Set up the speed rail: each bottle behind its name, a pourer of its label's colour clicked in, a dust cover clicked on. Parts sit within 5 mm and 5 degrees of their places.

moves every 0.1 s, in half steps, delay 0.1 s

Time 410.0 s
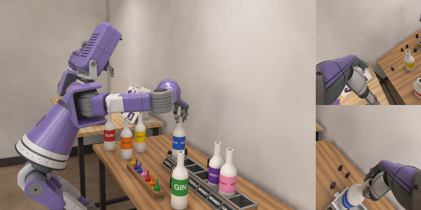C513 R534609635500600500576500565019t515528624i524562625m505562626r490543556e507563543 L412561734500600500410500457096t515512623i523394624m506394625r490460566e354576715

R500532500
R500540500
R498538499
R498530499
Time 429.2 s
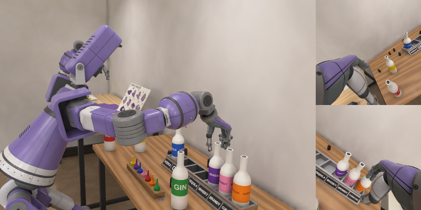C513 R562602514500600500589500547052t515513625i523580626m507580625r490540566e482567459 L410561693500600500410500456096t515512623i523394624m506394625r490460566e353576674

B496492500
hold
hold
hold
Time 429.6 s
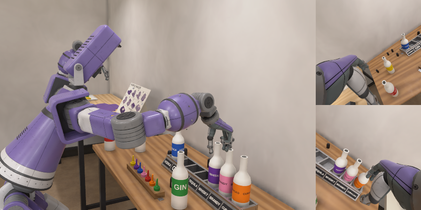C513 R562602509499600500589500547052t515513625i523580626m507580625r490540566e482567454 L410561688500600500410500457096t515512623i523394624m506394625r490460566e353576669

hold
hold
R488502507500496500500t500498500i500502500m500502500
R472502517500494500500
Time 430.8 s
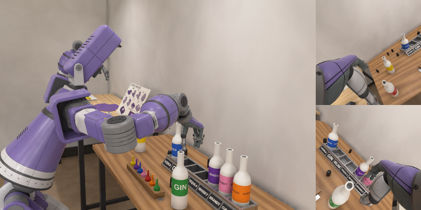C513 R533607528500600499574500567055t515512625i523582626m507582625r490540566e475569449 L410561688500600500410500457096t515512623i523394624m506394625r490460566e353576669

R431550564502472501500
R441558562499474502500
R446566561499476502500
R449572560500476500500e532508526
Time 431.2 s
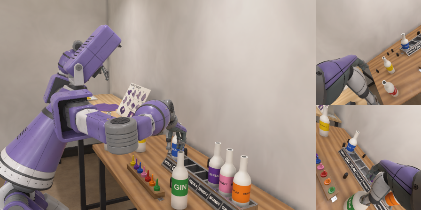C513 R520616539500600499561501579055t515512625i523582626m507582625r490540566e478571451 L410561688500600500410500457096t515512623i523394624m506394625r490460566e353576669

R450578558502476501500e533510529
R451578556502478501500e536514535
R449582555500480500500
R452580554500480500500
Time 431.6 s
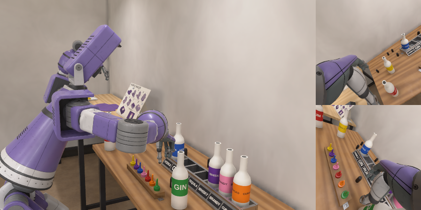C513 R510632552499600499547501588055t515512625i523582626m507582625r490540566e485573457 L411561688500600500410500457096t515512623i523394624m506394625r490460566e353576669

R460570545502482501500
R466560539502486501500
R473544529501490498500
R481530520501492498500
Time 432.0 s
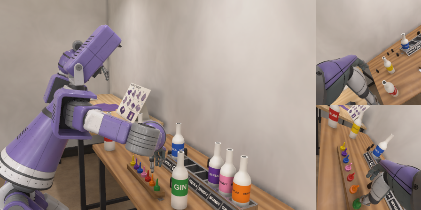C513 R501647562499600499536501593055t515512625i523582626m507582625r490540566e492579466 L411561688500600500410500457096t515512623i523394624m506394625r490460566e353576669

R491516509500496500500
R496506503
hold
hold
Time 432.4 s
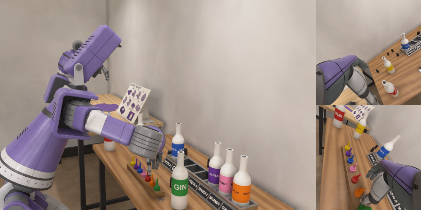C513 R498651564500600499532501595055t515512625i523582626m507582625r490540566e494582469 L411561688500600500410500457096t515512623i523394624m506394625r490460566e353576669

R502512501t500505500i500496500m500495500
R503526499
R501542498i500495500m500495500
R500552500t500504500i500495500m500495500
R500554500t500504500i500494500m500495500
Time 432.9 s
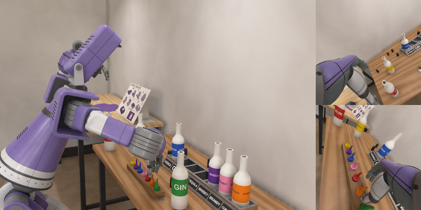C513 R498656564500600499532501595047t515516625i523578626m507577625r490540566e494584470 L411561688500600500410500457096t515512623i523394624m506394625r490460566e353576669

R500546500t500504500i500494500m500495500e502518510
R500532500t500505500i500494500m500495500e503510508
R500520500t500505500i500494500m500495500
R500510500t500505500i500494500m500495500
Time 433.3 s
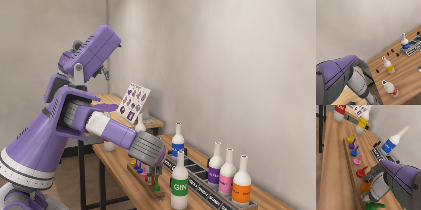C513 R498665564500600499532501595035t515521625i523571626m506571625r490540566e494588472 L411561688500600500410500457096t515512623i523394624m506394625r490460566e353576669

Rt500505500i500494500m500495500
Rt500506500i500494500m500495500
Rt500501500i500498500m500495500
Rt500503499i500497499m500499500
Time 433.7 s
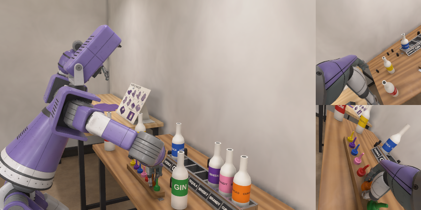C513 R498667564500600499532501595025t515525625i524565626m506565626r490540566e494589472 L411561688500600500410500457096t515512623i523394624m506394625r490460566e353576669

Rt501514497i499493498m500496498r500500499
Rt502525492i499488496m499492496r500500497
Rt503530489i498485495m499488494
Rt503528490r500500497
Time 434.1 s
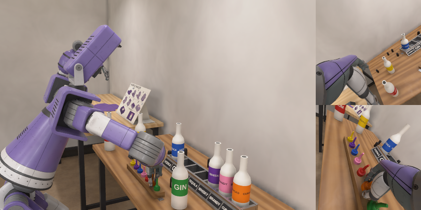C513 R498667564500600499532501595022t515527625i524564626m506564625r490540565e494589472 L411561688500600500410500457096t515512623i523394624m506394625r490460566e353576669

Ri497484494m500487494r500500497
hold
Rt504528490r500500497
R500498500 L501502498t500497501i500506501m500503500
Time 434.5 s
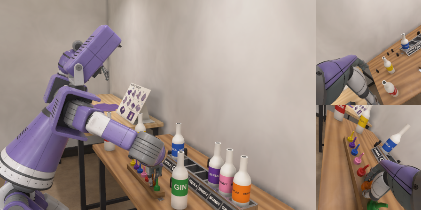C513 R498667564500600499532501595021t514527624i524563626m507564625r490540561e494589472 L411561688500600500410500457096t515512623i523394624m506394625r490460566e353576669

R500488500i497484495m499487495r500501497 L508510493500502500500t500492501i500511501m500508500
R500474500 L519518485500506500500t500488501i501514501m500512500
R500464500 L532530475500510500500t500488500i501512500m500512500
R502458501r500501498 L543542467500514500500t500489500i500511500m500512500
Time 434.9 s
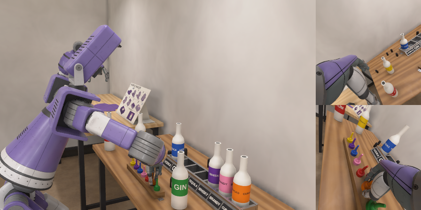C513 R498664564500600499532501595021t515528625i524564626m507564625r490541558e494588472 L412563687500600500409500458086t515504624i523406626m506402625r490460566e353577669

R508456497500504500500 L551552458500518500500t500488500i500504500m500512500
R518452495500510500500 L560562449498520499500t500493500i500505500m500505500
R530448492500516500500 L565566445498520499500t500495500m500505500
R539442492500520500500 L563568444500520500500t500494500i500504500r500500499
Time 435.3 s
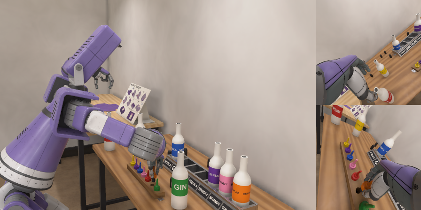C513 R501654564500600500536500593021t515528625i524564626m507564625r490542556e494582469 L424575677500600500404500471060t515490624i524416626m506415625r490460566e352581668

R553432488499526502500 L562568441501518498500t500499500i500501500r500499500
R560422487500530500500 L560568440499516497500t500492500i500504500m500504500r500500499
R566418483500532500500 L560570440498516499500t500502500i500499500m501500500r500500501
R565424480500532500500e498464495 L557568441498514499500i500499500
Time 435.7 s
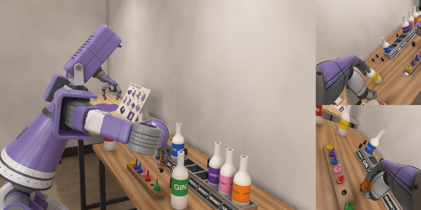C513 R511641561500600500551500586021t515528625i524564626m507564625r490542556e493578467 L436588666500600500402500482053t515487624i524419626m506419625r490460566e352582668

R569428476500534500500 L556570438501514498500m500498500
R574434471500534500500t505528490r500501500 L556570438501512498500
R577444464500534500500 L556568438499512497500r500500499
R582452460500534500500 L558568439498514499500
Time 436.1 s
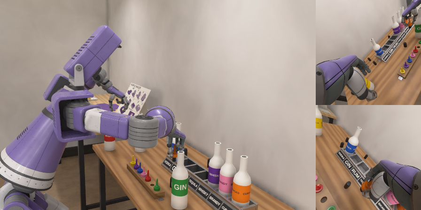C513 R527624556499600500572501569021t515527625i524564626m507563625r490543556e492571465 L449604652499600500400500493056t515489624i524418626m506418625r490460567e357575671

R584458454498534499500 L558568439500514500500
R586460451498534499500 L556568438501514498500
R584462450500536500500 L554568435499514497500e592440516
R584464450501536498500 L550566433499514497500e606454511
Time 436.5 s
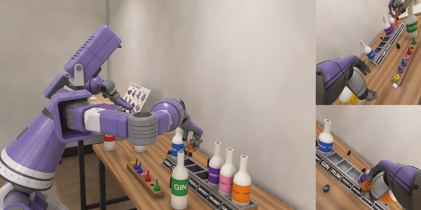C513 R542616547499600500586501551021t516527625i524564626m507563625r490543556e492569465 L459616640499600500400499502056t515489624i524418626m506418625r490460566e368563674

R586464451499534497500 L548566428501516498500e616472507
R586468451498534499500 L545564426501516498500e621486498
R590468448500534500500 L543564421498516499500e621500494
R588468447500534500500 L541562420499516497500e618518486
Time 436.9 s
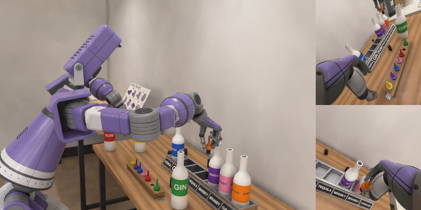C513 R560609537499600500596501528021t516527625i524564626m507563625r490543556e494567468 L469630626499600500401499513056t515489624i524418626m506418625r490460566e391556676

R587470449499534497500 L538560416499518497500e612534481
R587472449499534497500 L538560416499518497500
R578474453499530497500 L535552428501516498500
R563480462498524499500 L528544442500512500500
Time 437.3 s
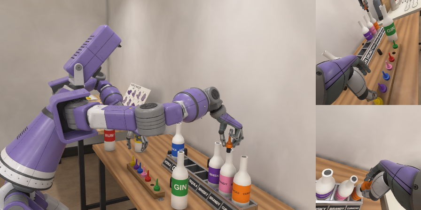C513 R581602524499600501600501501021t516527625i524564626m507563625r490543556e499563478 L477645607500600500404500526056t515489624i524418626m506418625r490460566e420563670

R546486473498518499500 L521532457498508499500
R534490481498514499500 L514524467499506497500
R518494491 L508512484
R506498496
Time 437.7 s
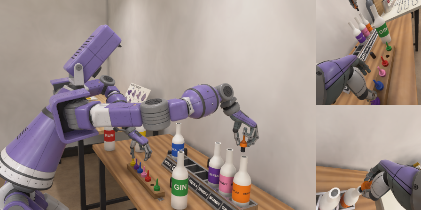C513 R590599519499600500599502489021t516527625i524564626m507563625r490543556e502562483 L481651599500600500405500532056t515489624i524418626m506418625r490460566e427568667

hold
R498500499501500498500 L500500500
hold
hold
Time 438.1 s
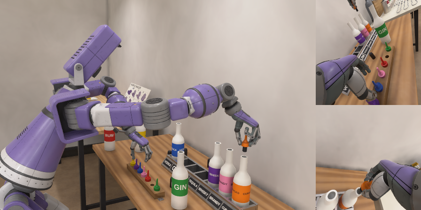C513 R590599519499600500599501488021t516527625i524564626m507563625r490543556e502562484 L481651598500600500405501532056t515489624i524418626m506418625r490460566e428568666

R502510501 L500512500t500497500i500503500m500503500
R501520503 L500526500t500495500i500505500m500505500
R501530503 L500542500t500495500i500505500m500505500
R502532501 L500552500t500495500i500505500m500505500
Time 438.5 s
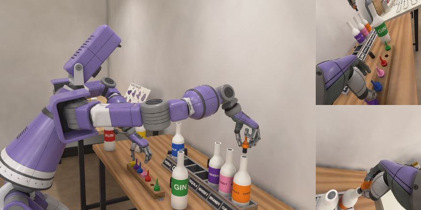C513 R590601519499600500599501488021t516527625i524564626m507563625r490543556e502563483 L481654598500600500405500532051t515487624i524421626m506420625r490460566e428570666

R500532500i497483494m499488495 L500554500t500496500i500505500m500505500
R500532500 L500548500t500496500i500506500m500505500
R500526500 L500534500t500496500i500506500m500505500
R500520500 L500520500t500496500i500506500m500505500
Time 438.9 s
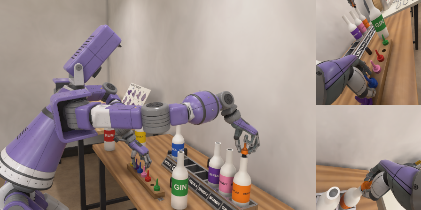C513 R590607519500600500599501488021t516527625i524564626m506563625r490543556e502566483 L481664598500600500405500532040t515481624i524427626m506427625r490460566e429578665

Lt500496500i500506500m500505500
R500502500 Lt500496500i500506500m500505500
L500500500t500496500i500506500m500505500
Lt500495500i500506500m500505500
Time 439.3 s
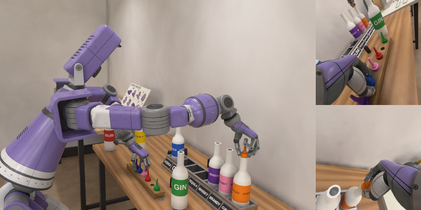C513 R590610519500600500599501488021t516527625i524564626m506563625r490543556e502567482 L481667598501600500405501532028t515477624i524435626m506433625r490460566e429580665

R502504501t504530488i497482493m500487494 Lt499500500i500501500m500505500
R502514501t504532488i497481493 Lt500498500i499503499m500501500
R500526500 Lt501488498i499508498m500504498r500500499
R498534499 Lt502478494i498512496m500508496r500500497
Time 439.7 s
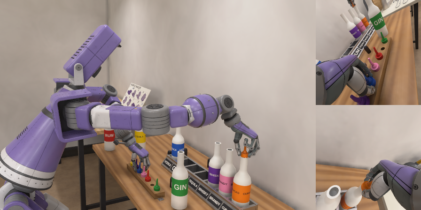C513 R591610519500600501599500488021t516527625i524563626m506563625r490543556e502567482 L481667598501600500405501532025t515476625i524436626m506436626r490460566e429580665

R500540500t503533487i497483494m499486494 Lt502473490i497516494m500512494
R500540500 Lt503473490i497517494m500513494r500500497
R500538500 Lt503474491r500500497
R501524498
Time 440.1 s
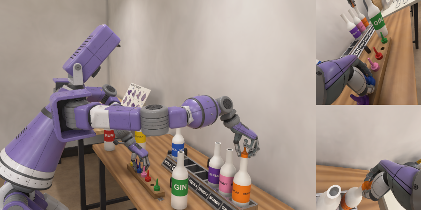C513 R591611519501600501599499488021t514527624i524563626m506563624r490543556e501567482 L481667598501600500405501532021t515473624i524437626m506437625r490460563e429581665

R500510500 Lr500500497
R502502501
R502496501 Lt503477492i497514495m499511495r500499497
R500496500 Lt503482494i497512496m499509496
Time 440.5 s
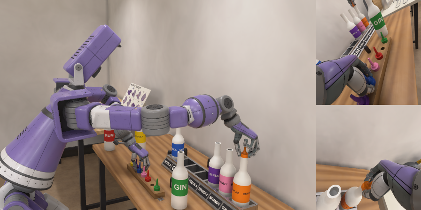C513 R591610519500600501599500488021t514527624i523563626m506563625r490543556e502567482 L481667598500600500405501532021t515473624i525437626m507437625r490460559e429580665

R500496500
Lt503481495r500499499
hold
Rt503525492i498487496m500489496 L500498500
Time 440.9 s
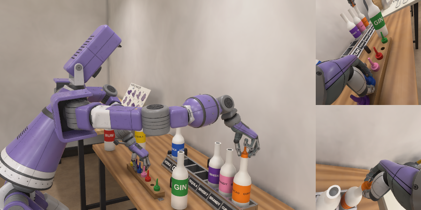C513 R591610519500600500599501488021t514527624i523563626m506563625r490543556e502567482 L481667598500600500405500532022t515474624i524437626m506437625r490459557e429580665

R499498502t501509498i499495499m500496499 L500488500m500508497r499499499
R500500500t500499500i500501500m500501500 L500474500
Rt500499500i500501500 L499464502
Rt500499500i500502500m500502500 L499460502
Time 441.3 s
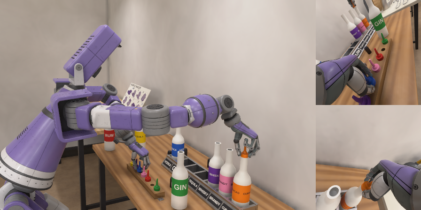C513 R591610519500600500599500488023t514526625i524564626m506564626r490543556e502567482 L481664598500600500405501532022t515474624i524437626m506437625r490457556e429578665

Rt500499500i500502500m500502500 L503454504
R499498502t500496499i500506499m500506499r500499502 L507450508
R500484500t501490499i500511499m500511499r500499505 L514448513
R500468500t501486499i500513499m500513500r500497506 L518444518
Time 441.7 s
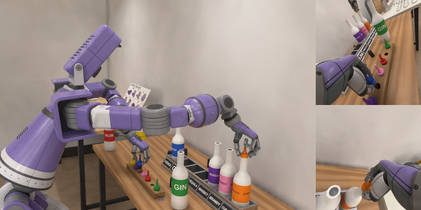C513 R591610519500600500599500488029t514523625i524567626m506567625r490543556e502567482 L482655599501600500405501532022t515474624i524437626m506437625r489457556e428571666

R498454499t501492500i500509500r500498506 L520432523
R497448501r500499505 L523422527e477432502
R497456507500496500500t500501500e502476505 L522428524e472454507
R494466517500490500500r500500502 L519438520e479470503
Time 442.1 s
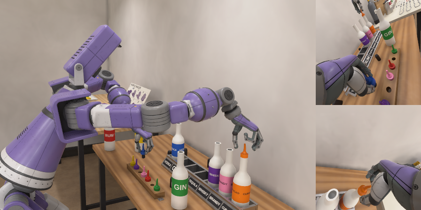C513 R590601519500600500599500488053t515512624i524580625m506580625r490540564e502564483 L486641603501600500405501532022t515474624i524437626m506437625r489457556e425558667

R492478525500484500500 L516454517e483474503
R489492532499478502500 L510470511
R487498536500472500500 L506484505
R485498540500468500500
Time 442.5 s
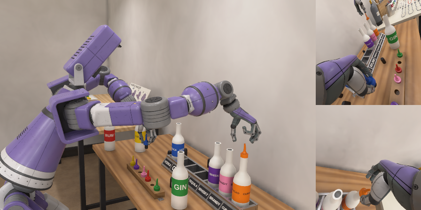C513 R588596525499600500600501502052t515513624i524580625m506580625r490540566e502561484 L490630607501600500405501532022t515474624i524437626m506437625r489457556e421551667

R483506534500468500500
R482510533500466500500
R481514531500466500500
R478518532500466500500
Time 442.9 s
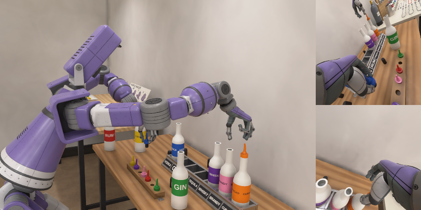C513 R585597531500600500597500523052t515513624i524580625m506580625r490540566e501562483 L490630607501600500405501532022t515474624i524437626m506437625r489457556e421551667

R477520529502470501500
R476518526502476501500
R481514522500482500500
R486508515500488500500
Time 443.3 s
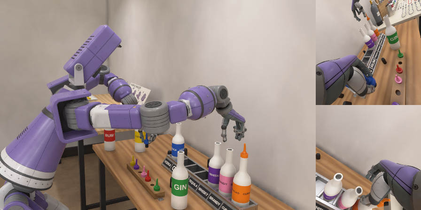C513 R580601538500600500589500545052t515513624i524580625m506580625r490540566e501565481 L490630607500600500405501532022t515474624i524437626m506437625r489457556e421551667

hold
R499502502500498500500
R500502500
hold
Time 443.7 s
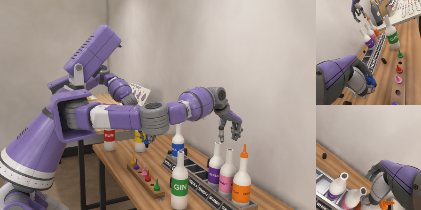C513 R579602539500600500588500548052t515513624i524580625m506580625r490540566e501565481 L490630607500600500405501532022t515474624i524437626m506437625r489457556e421551667

hold
B501500500
B508497500
B521491500
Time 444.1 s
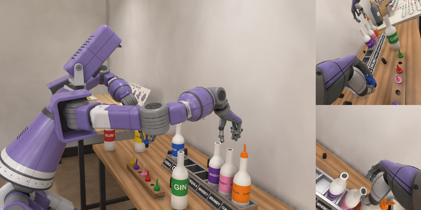C513 R579602540500600500587500548052t515513624i524580625m506580625r490540566e502565481 L490629607501600500405501532022t515474624i524437626m506437625r489457556e422551667

B536485500
B547481500
L506502501 B553478500
B552478500
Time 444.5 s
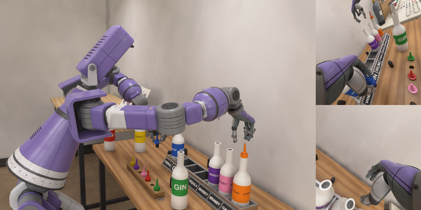C513 R596602540500600500587500548052t515513624i524580625m506580625r490540566e515565482 L507630608501600500405501532022t515474624i524437626m506437625r489457556e435551668

B546481500
L498500499 B535486500
B520492500
hold
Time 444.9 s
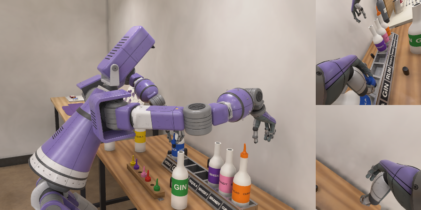C513 R616603542499600500587501548052t515513624i524580625m506580625r490540566e536565483 L527630609500600500405500532022t515474624i524437626m506437625r489457556e456551669

hold
hold
hold
hold
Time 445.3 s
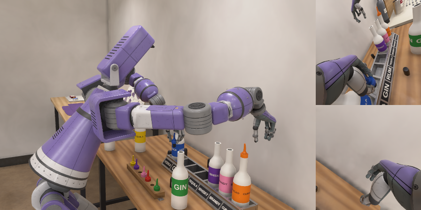C513 R615602542500600500587500548052t515513624i524580625m506580625r490540566e537565483 L526630609501600500405501532022t515474624i524437626m506437625r489457556e457551669

hold
hold
L500486504
L503468508
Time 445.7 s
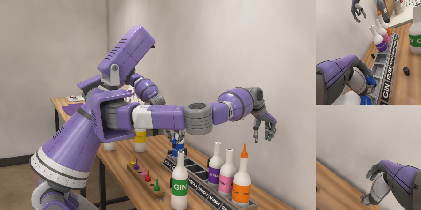C513 R615602542500600500587500548052t515513624i524580625m506580625r490540566e537565483 L526629609500600500405500532022t515474624i524437626m506437625r489457556e457551669

L503448512500498500500
L502434519
L504420529500498500500
L509414540500496500500e456468503
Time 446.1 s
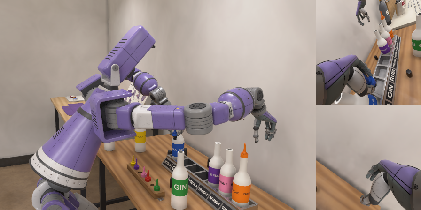C513 R615602542500600500587500548052t515513624i524580625m506580625r490540566e537565483 L527615614501600500405501531022t515474624i524437626m506437625r489457556e451542669

L514422553
L518432564500496500500
L520452565
L518468560t504480494m499507497
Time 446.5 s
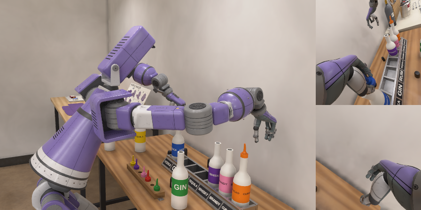C513 R615602542500600500587500548052t515513624i524580625m506580625r490540566e537566483 L530601626501600499404501528022t515474624i524437626m506437625r489457556e443540670

L518480551502498501500
L513490537t504478493i498513496m499508497
L508498520t503478493
L503500508t502478493
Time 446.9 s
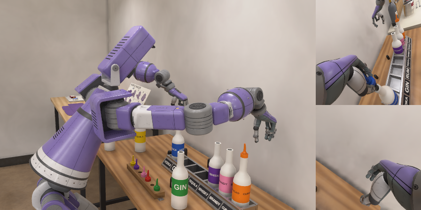C513 R615602542500600500587500548052t515513624i524580625m506580625r490540566e537566483 L533599634500600500404500527021t517474624i524437626m505437625r489457556e442541671

Lt502478493i498514495
hold
Lt502477493i497515495m500509497
L500510500t502476492
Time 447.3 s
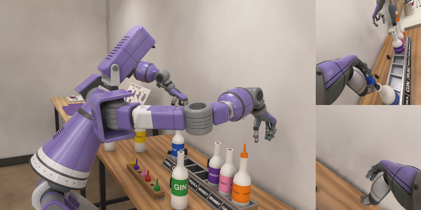C513 R615602542500600500587500548052t515513624i524580625m506580625r490540566e537566483 L533599634501600500404500527021t516473624i525437626m505437625r489457556e442541671

L499520502m500509496
L499528502t503475492m500510496
L500530500i497516495
L500532500t503474491i497516494
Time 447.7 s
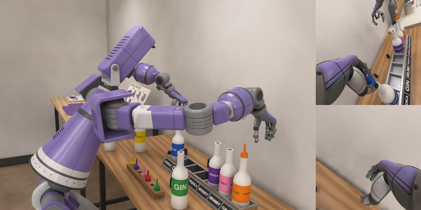C513 R615602542500600500587500548052t515513624i524580625m506580625r490540566e537566483 L533603634501600500404500527021t516473624i524437626m505437625r489457556e442542671

L500532500
L500526500
L500520500
L500510500
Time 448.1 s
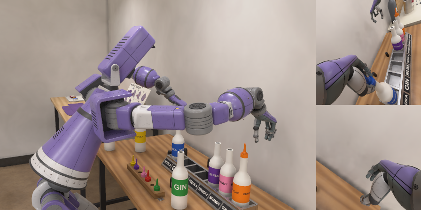C513 R615602542500600500587500548052t515513624i524580625m506580625r490540566e537566483 L533609634500600500404500527021t516473624i524437626m505438625r489457556e444544672

L500504500
hold
hold
L500512500t502470489i497517494m500512495
